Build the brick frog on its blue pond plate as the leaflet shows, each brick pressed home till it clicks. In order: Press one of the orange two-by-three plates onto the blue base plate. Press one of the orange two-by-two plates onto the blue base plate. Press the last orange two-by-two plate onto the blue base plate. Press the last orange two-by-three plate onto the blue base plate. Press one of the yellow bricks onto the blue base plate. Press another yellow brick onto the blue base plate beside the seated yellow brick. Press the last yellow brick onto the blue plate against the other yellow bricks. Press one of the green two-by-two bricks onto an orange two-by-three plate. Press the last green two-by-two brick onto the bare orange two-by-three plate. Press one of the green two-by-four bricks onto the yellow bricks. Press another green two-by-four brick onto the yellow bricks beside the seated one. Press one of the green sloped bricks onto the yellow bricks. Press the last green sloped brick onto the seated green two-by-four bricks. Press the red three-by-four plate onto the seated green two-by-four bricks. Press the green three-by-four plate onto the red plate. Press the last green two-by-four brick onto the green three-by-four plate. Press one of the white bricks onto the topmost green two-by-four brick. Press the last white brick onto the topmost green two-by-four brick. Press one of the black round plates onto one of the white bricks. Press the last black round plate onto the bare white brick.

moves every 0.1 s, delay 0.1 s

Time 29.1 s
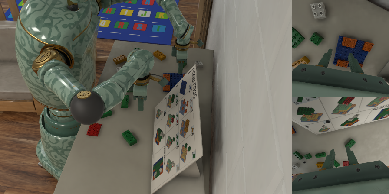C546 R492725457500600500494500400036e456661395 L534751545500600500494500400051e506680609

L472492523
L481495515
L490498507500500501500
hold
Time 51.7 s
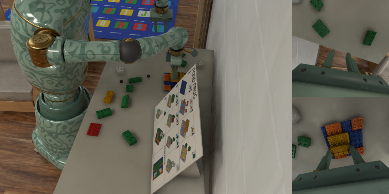C546 R531754534500600501495501400057e480681485 L516739598500600500400500505035e478682659

R501501499
R502501499
R501503500
R500506500
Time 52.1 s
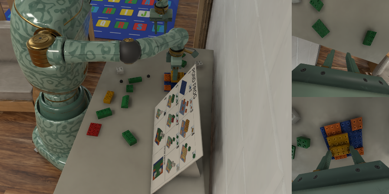C546 R532754533500600501495501400057e480682485 L516739598500600500400500505035e478682658

R499505499
hold
R500501500
R500501502
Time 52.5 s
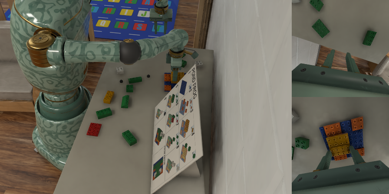C546 R532756533500600501495501400057e480683485 L516739598500600500400500505035e478682658

R499504502
R499507501
R499511501
R499514501
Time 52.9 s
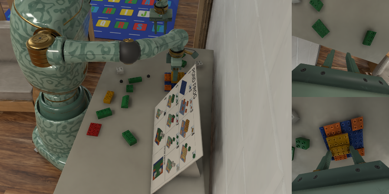C546 R532756534500600501495501400057e480683486 L516739598500600500400500505035e478682658

R499515501
R499516501
R499517501
R499515501
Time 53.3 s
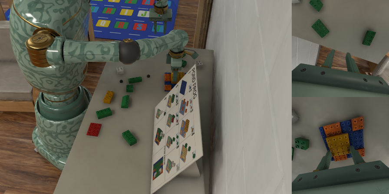C546 R532757534500600501495501400057e480684486 L515739598500600500400500505035e478682658

R499509501
R499502501
R499501501
hold
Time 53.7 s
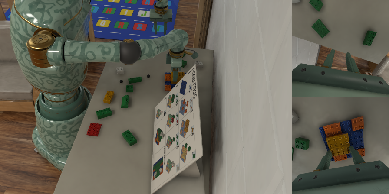C546 R532757534500600501495501400057e481683486 L516739598500600500400500505035e478682659

hold
hold
R498501500500500500511 L500500500500500500526
hold
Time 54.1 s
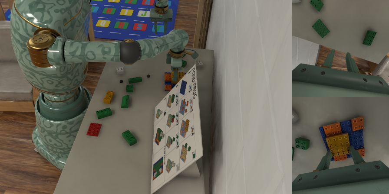C546 R532757534500600501495501400057e480683486 L516739598500600500400500505052e478682659

R499501500
hold
R499498500 L498499498
R499490500 L494500492500501500500
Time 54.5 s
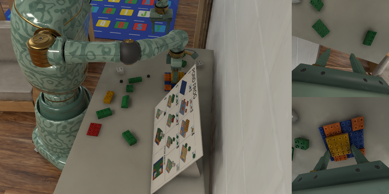C546 R532757534500600501495501400068e480683486 L516739598500600500400500505061e478682658

R498481497 L489501484500503500500
R493473486 L481502472500511500500
R487470474e498480463 L474502462500518500500
R482473465 L471502457500522500500
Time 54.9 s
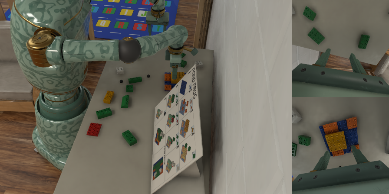C546 R529746528501600501495501400068e480676477 L509740586500600500402500520061e483682653

R479478459 L471502457500524500500
R477482456 L471502456500524500500
R477485455 L470502456500523500500
R476487454 L470502456500524500500
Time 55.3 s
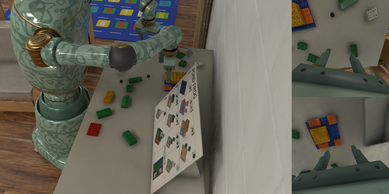C546 R520738511501600501495501400068e474669455 L496741568500600501415500553061e492683639

R476488455 L470502457499524500500
R476489455 L471502457499523501500
R476489454499501501500 L471502456500523501500
R476489453 L470502456500524500500
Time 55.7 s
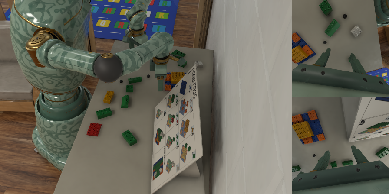C546 R510733491501600501495501400068e463664437 L484742549500600501439499579061e499685619

R476489454 L470502457499524500500
R476488455 L471502457499523500500e501511447
R477488455 L471502456499523500500
R479490458 L471503456499524500500
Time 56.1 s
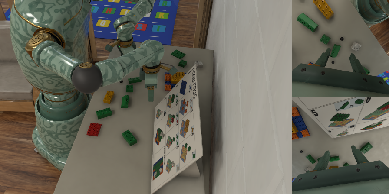C546 R500729472501600501495501400068e447662423 L471743530500600501470499595061e500689596

R481491463 L471504457499524500500
R485493473 L471506457500523500500
R490495482 L472509458499523500500e482517453
R495498491 L476514464499521500500e481523463
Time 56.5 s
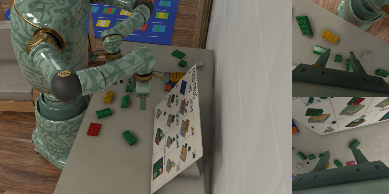C546 R494726461501600501495501400068e438662417 L461745514500600501501499600061e496691579

L481519472499518500500
L489520484499512499500
L497517495499505499500
L501510500
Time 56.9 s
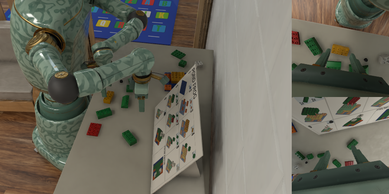C546 R493726460500600500495500400068e436662416 L454753504500600501524499597061e488701566

hold
L500500500500500500500
hold
hold
hold
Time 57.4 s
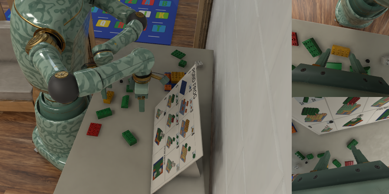C546 R493726460500600500495500400068e436662416 L454754504500600500524500597061e487702566

hold
L502505501
L504511501500501500500
L504512500
L501508500
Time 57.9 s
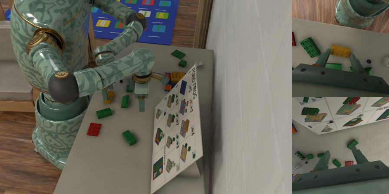C546 R493726460500600500495500400068e436662416 L455757504500600500525500597061e487704567

L500504500
hold
hold
hold
R499499500500500500462 L499499501499500500460
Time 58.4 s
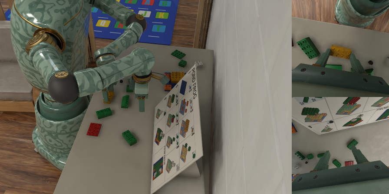C546 R493726460500600500495500400068e436662416 L455759504500600500525500597061e487706568

L499499501499500500460
L499500500500500500460
L499500500500500500490
L500495500500499500490
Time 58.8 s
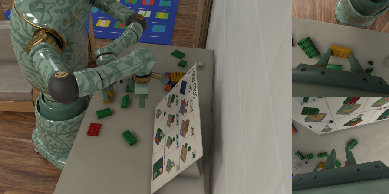C546 R493726460500600500495500400030e436662416 L455759504500600500525500597056e487706568

L501486501500498500490
L509478503500492500500
L523473506500482500500
L536474509501474500500e514477517
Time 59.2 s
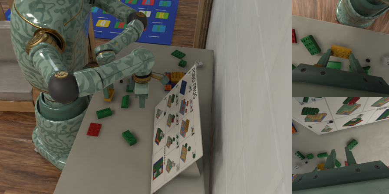C546 R493726459500600500495500400030e436662416 L457754504500600500520500598056e489701568

L544480511501471500500
L548487511500470500500
L549491512500470500500
L550494512500470500500
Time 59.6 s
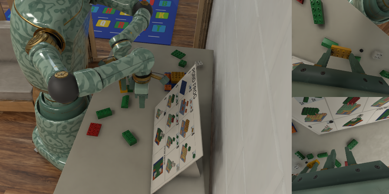C546 R493726460500600500495500400030e436662416 L477745509500600500473500596056e496691579

L550495512500471500500
R498501505 L550495512500470500500
R496504515 L550495512500470500500
R493509528500499500500 L551495512500471499500
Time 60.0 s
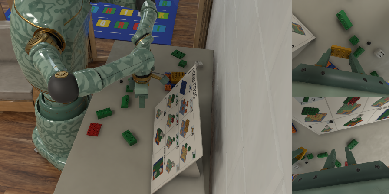C546 R493726461500600500495500400030e437662416 L499743514499600500434499575056e498687586

R489513540 L550496512500471499500
R486516548500499500500 L550498512500470499500
R485516551500498500500 L550500513500470499500
R485517553501498500500 L546505512500472499500
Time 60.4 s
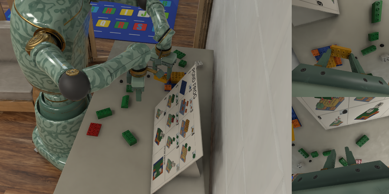C546 R488732479500600499496499400030e448664423 L521742519500600500408499539056e498685587

R486517552 L539512509500475499500
R486519551501499500500 L527516506500481499500
R485520551501498500500 L513517503500489499500
R486522548 L502513500
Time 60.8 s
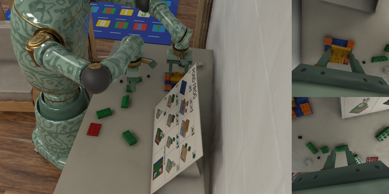C546 R482740501500600500498500400030e463669436 L536747523500600501400500507056e497688583

R488525542500499500500 L499506499
R492525530500499500500 L499501499499500500500
R495522516
R498515505 L499499500500500500500
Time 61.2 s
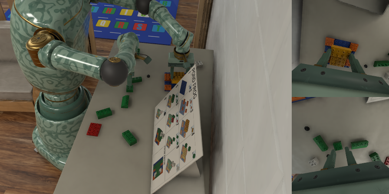C546 R478750516500600499500499400030e471674447 L536750523500600500400500505056e497689583

hold
hold
hold
L499504500501500499500
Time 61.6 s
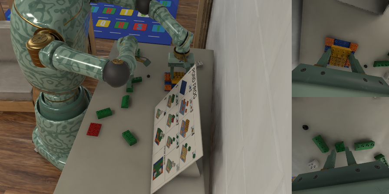C546 R478753517500600500500500400030e472677448 L536749523500600500400500505056e497689583

L498508500501501497500
L498508501
L499507501
L500509501
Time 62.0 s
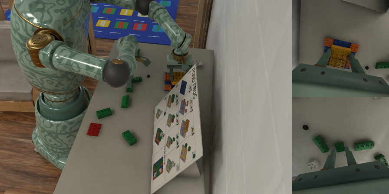C546 R478753517500600500500500400030e472677448 L535752523503600501400503506056e497690584

L499511501
L499507502
L498503501
L498501500500499501500
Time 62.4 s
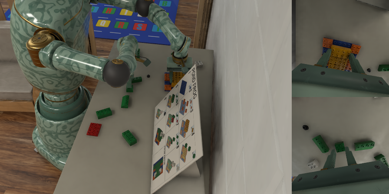C546 R478753517500600500500500400030e472677448 L535756523503600501400503506056e497692584

L499502500500500502500
L500504500
L499507500
R500500500 L499510501
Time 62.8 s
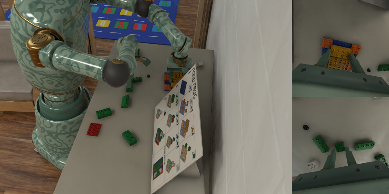C546 R478753517500600500500500400030e472677448 L535757523501600501400501506056e497693583

L499513501
L500515501
L499515501
L499516501
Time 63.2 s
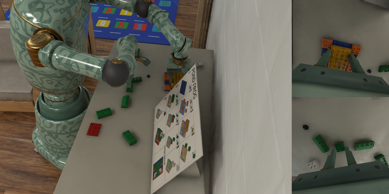C546 R478753517500600500500500400030e472677448 L535758523501600500400501506057e496694583

L499514501
L499507501
L499500501
L499499501
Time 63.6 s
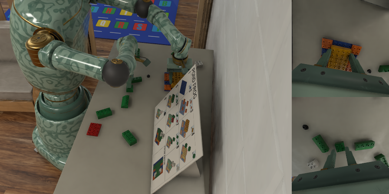C546 R478754517500600500500500400030e472677448 L535758523501600500400501506057e496694583

hold
hold
hold
L500499500501500500511
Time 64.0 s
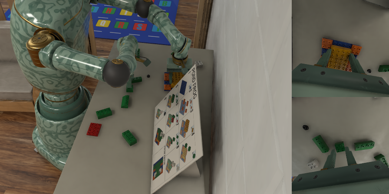C546 R478753517500600500500500400030e472677448 L535758523501600501400501506056e497694584

hold
hold
hold
L500498500
